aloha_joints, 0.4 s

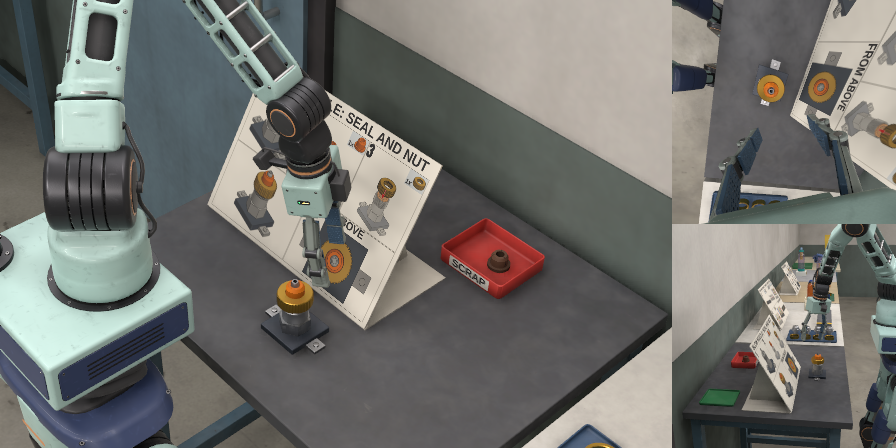R joints -51 41 -74 142 -104 -40 156, 361 -85 978, 16 -6 -98, 84 54 10, 80. Torso joints 450. Base. Camera -503 -1013 2111, 52 55 -65, 74 -67 3
[-0.896, 0.721, -1.292, 2.480, -1.824, -0.690, 2.726, 0.58, 0.450, 0.000, 0.000, 0.000]

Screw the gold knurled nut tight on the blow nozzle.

[-0.821, 0.617, -1.300, 2.502, -1.631, -0.577, 2.337, 0.58, 0.450, 0.000, 0.000, 0.000]
